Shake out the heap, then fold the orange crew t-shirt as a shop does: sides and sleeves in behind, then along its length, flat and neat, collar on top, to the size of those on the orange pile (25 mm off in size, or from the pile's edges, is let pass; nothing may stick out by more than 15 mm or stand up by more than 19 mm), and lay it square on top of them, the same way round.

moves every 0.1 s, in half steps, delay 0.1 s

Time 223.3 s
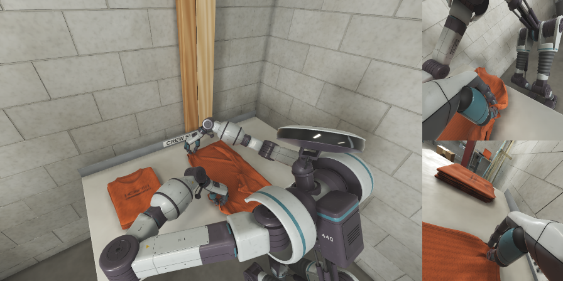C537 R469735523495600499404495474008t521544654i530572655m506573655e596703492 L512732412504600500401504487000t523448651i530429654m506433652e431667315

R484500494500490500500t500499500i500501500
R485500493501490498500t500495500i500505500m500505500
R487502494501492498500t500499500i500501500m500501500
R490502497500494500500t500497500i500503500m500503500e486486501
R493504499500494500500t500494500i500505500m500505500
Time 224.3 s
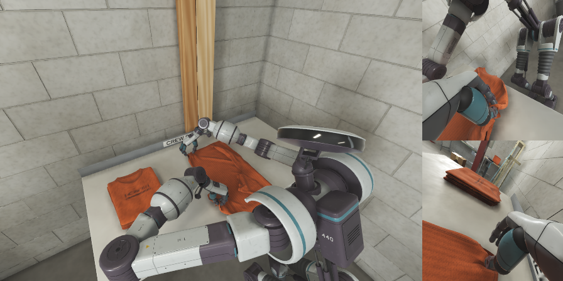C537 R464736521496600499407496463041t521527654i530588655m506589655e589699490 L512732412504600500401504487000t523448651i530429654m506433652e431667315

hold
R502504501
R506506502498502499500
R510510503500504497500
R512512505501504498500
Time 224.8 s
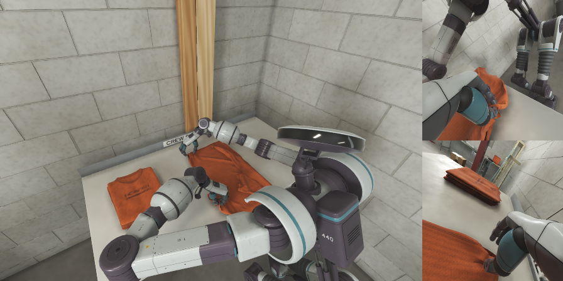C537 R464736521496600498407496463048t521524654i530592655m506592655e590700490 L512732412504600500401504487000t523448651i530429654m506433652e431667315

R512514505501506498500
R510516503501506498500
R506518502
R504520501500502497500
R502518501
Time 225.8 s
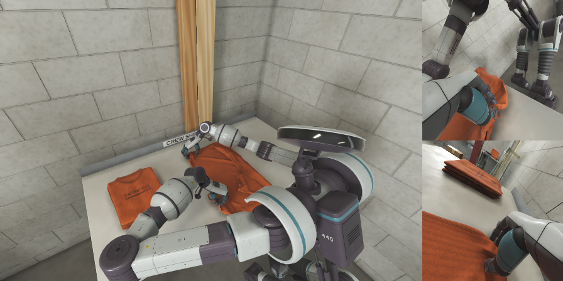C537 R467745522499600499405499468048t521524654i530592655m506592655e592704490 L512732412504600500401504487000t523448651i530429654m506433652e431667315

hold
R502512501
Rt502500500
hold
Rt501502500i500498500m500498500
R502510501t501504500
R503510503t501508499i500496499m500497499
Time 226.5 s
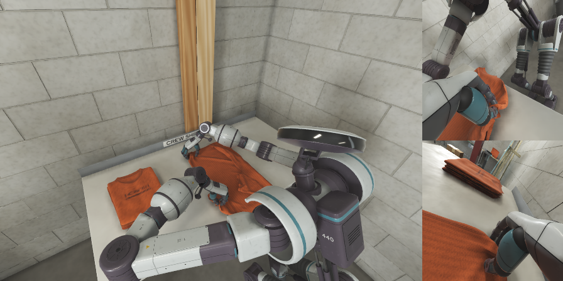C537 R467745522500600500405500468047t521524653i530592655m506592655e592704490 L512732412504600500401504487000t523448651i530429654m506433652e431667315

R504512501t502515498i500492499m500496499
R504510501t502521496i499488498m500494498
R504510501t502521495i499488497m500493498
R503508503t501516496i500490498m500492499
R503506503t501508498i500494499
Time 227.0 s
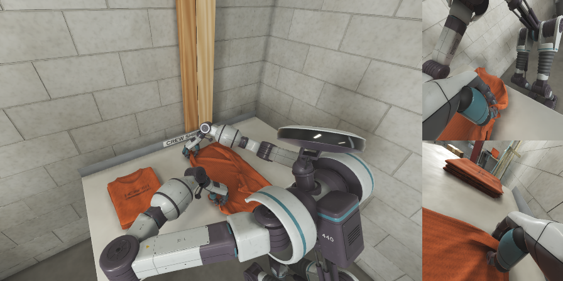C537 R469746522499600500405499468016t523544650i529578652m506584653e593704490 L512732412504600500401504487000t523448651i530429654m506433652e431667315

R504504501t500504500i500496500m500495500
R504504501i500497500m500496500
R506504502i500497500
Rt500502500i500496500m500497500
R506504502500500500500t500503499i500495499m500497500
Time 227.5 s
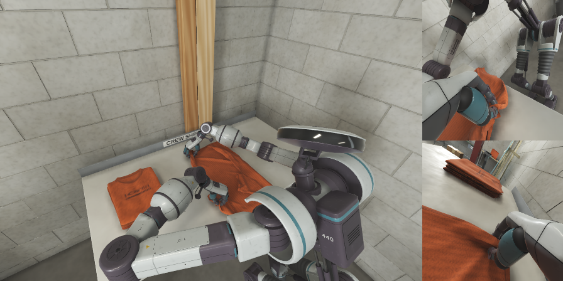C537 R469746523499600499405499468003t523551649i529574652m506576652e594705490 L512732412504600500401504487000t523448651i530429654m506433652e431667315

R506506502t500504499i500494499m500497500
R506506502t500508498i500492498m500496499
R504506501t501510497i500491497m500496499
R506506502t501512496i500490497m500496499
R506506502t501512496i500488497m500496499
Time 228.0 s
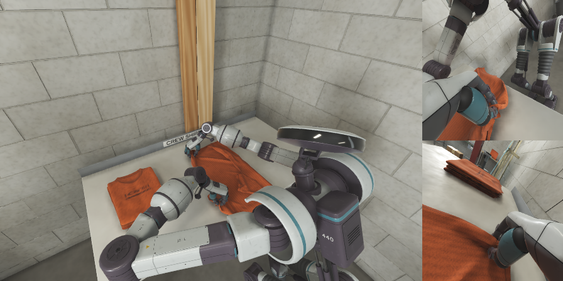C537 R470746523498600499405498468001t523552650i530573653m506573652e595705490 L512732412504600500401504487000t523448651i530429654m506433652e431667315

R506506502t501513495i500488496
R506508502i499487496m501495499
R506508502t501514495
R506508502
Rt501515494i500486495m500496498
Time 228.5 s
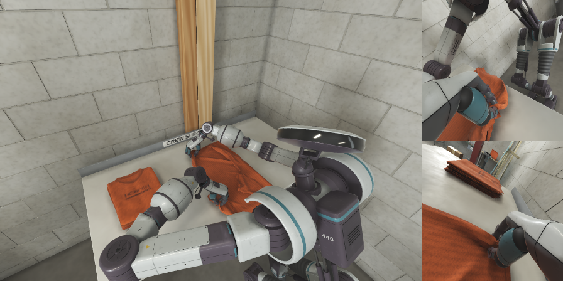C537 R471746523498600499405498468000t523552650i529573654m506570653e596705490 L512732412504600501401504487000t523448651i530429654m506433652e431667315

Rt501515494i500485495m500495498
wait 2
Rt501516494
hold
R503506503m500495498 L502496501
R503498503 L506486505500498500500
R505490504 L512476508
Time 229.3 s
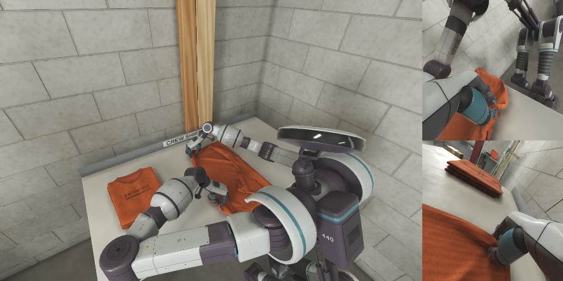C537 R471745523498600499405498468000t523552651i530573654m506570653e597706491 L512731412504600500401504487000t523448651i530429654m506433652e431667315

R505480504500498500500i500484494 L515468510500498500500
R506474502 L521466512500496500500
R506472502500498500500t501517493 L524464515
R509476505500496500500 L527468518501496498500
R509480508499496502500 L529470519501496498500
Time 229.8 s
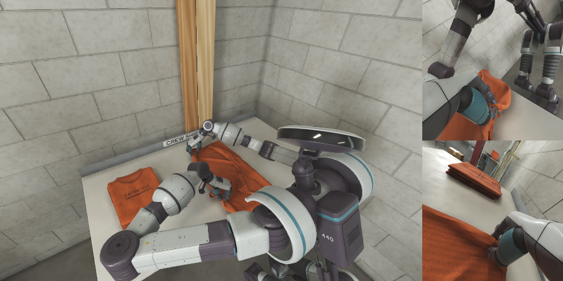C537 R473741524498600499406498467000t524552651i530572654m506568653e597704492 L516724415504600501401504484000t523448651i530429654m506433652e430666320

R511484509497496503500 L533472520498496499500
R511484509498494506500 L534472521500496500500e495492543
R512486510498494506500 L537476524500496500500e495490549
R514488512497494503500 L539476525501496498500
R515488513497496503500 L540480526501496498500
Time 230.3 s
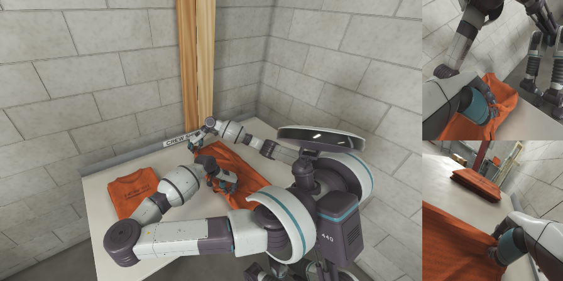C537 R475736526495600498408494462000t524552651i530572654m506568653e599703493 L525716420504600501402504480000t523448651i530429654m506433652e429664330

R515490513496496505500 L539484525500496500500
R515492513496494505500 L539490525500496500500
R514492512496494505500 L540494526501494498500
R512494510499494504500 L540498526501494498500
R513496509499494504500 L539502525
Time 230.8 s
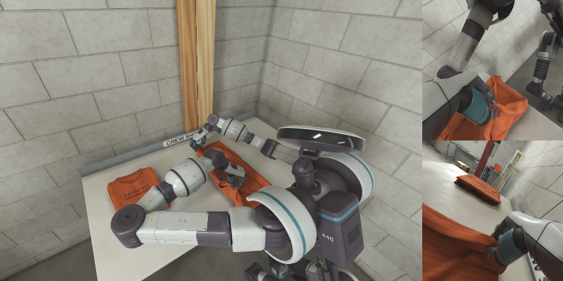C537 R479733529491599495410490458000t524552651i530572654m506568653e601702494 L536713427504600501403504476000t523448651i530429654m506433652e429665344

R515496510496494505500 L539508525500496500500
R515496513496494505500 L540512526500494500500e507504553
R515498513498494506500 L543512526501494498500e508504552
R514498512498494506500 L540514526501496498500
R515500510496494505500 L537516524501496498500
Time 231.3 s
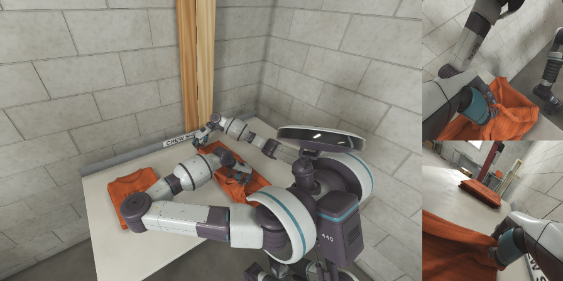C537 R483732532487599492413484454000t524552651i530572654m506568653e603703494 L546714434504600501404504472000t523448651i530429654m506433652e431666358

R513498509496494505500 L536518523501496498500
R513502509499496504500 L534520521502496501500
R512502508499496504500 L533524523502496501500
R511504509499494504500 L530528520
R509506508499494504500e505496504 L527530518501496498500
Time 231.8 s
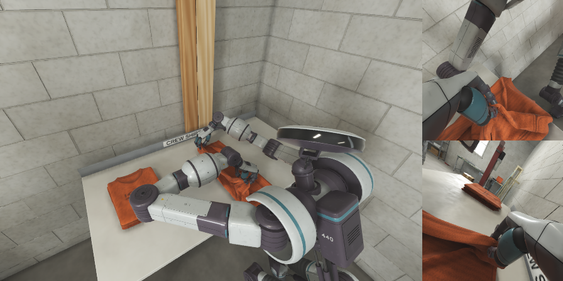C537 R486732534482598489416480450000t524552651i530572654m506568653e605704495 L556720440504600501405504468000t522448651i530429654m506433652e435670371

R507506504497496503500 L522526514
R506504502497498503500 L518522510e507508519
R503502503 L510514506500498500500e505502512
R502502501500498500500 L503506503
hold
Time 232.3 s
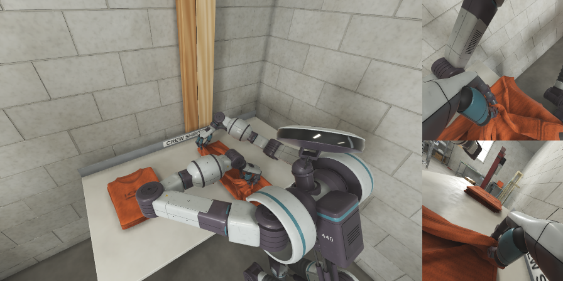C537 R488733535480597487418476448000t524552651i530572654m506568653e606704495 L561726443504600501406504466000t522448651i530429654m506433652e438674377

hold
R500500500 L500500500
hold
hold
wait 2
R496504499501500498500 L502506501
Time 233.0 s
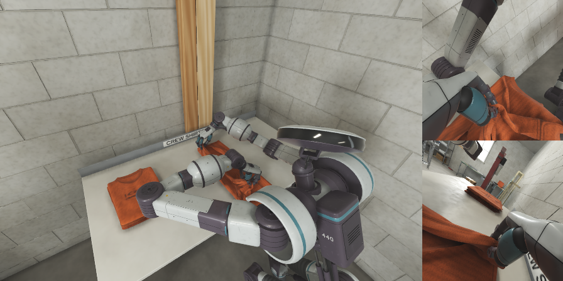C537 R488733535480597487418476447000t524552651i530572654m506568653e606703495 L561726443504600501406504466000t522448651i530429654m506433652e438674377

R493508496504502495500 L503512503
R490512494505502494500 L505518504
R485514493505502491500 L506520505500498500500
R484516491506502490500 L507524504
R482518490508502488500 L506526502502498501500
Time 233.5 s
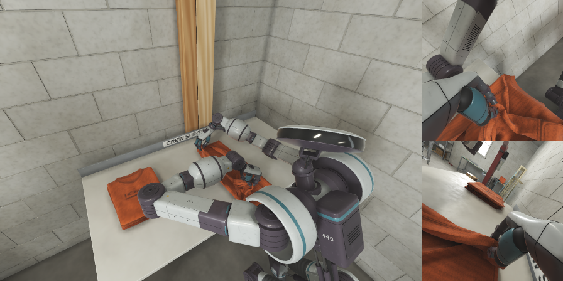C537 R486736534485598491417482448000t524552651i530572654m506568652e604703495 L563730444504600501406504465000t522448651i530429654m506433652e438677378

R482520490506500490500 L504528501
R481518489506500492500 L503528503
R482518490505500494500 L502526501e501512498
R484516491505500494500 L502524501e500506500
R487512494504500495500 L500518500
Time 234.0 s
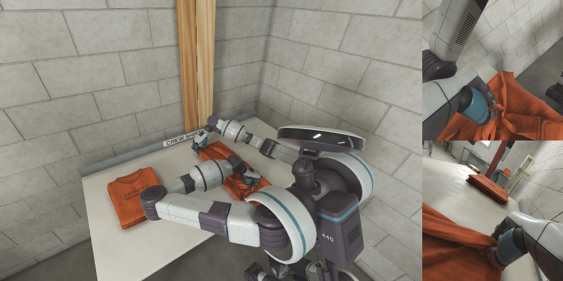C537 R481741532493600496415492447000t524552651i530572654m506568652e599701493 L563737444504600502407504465000t522448651i530429654m506433652e440681378

R490510494503500497500 L500514500
hold
R497502497
R500500500
hold
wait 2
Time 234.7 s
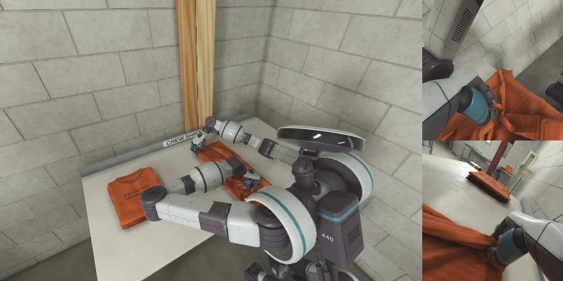C537 R480743531495600497415495447000t524552651i530572654m506568652e596701493 L563740444503600502407504465000t522448651i530429654m506433652e440682378

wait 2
R502500501t500513495i499487495m500497499 L502500501t501487495i499513495m500502499
Rt499512496i499488496m500498499 Lt501489496i499511496
R503500503t499507498i499491497m500499500 L503502503t500493498i499509497m500500501
R505500504t498498500i499497499m500503501 L505502504t500502500i500502499m500496501
R506500505t498489502i500503500m500508502 L506500502t499510502i500497501m500492502
R507500504t498491502i500501500m500505501 L506498502t499508502i500498500m500495501
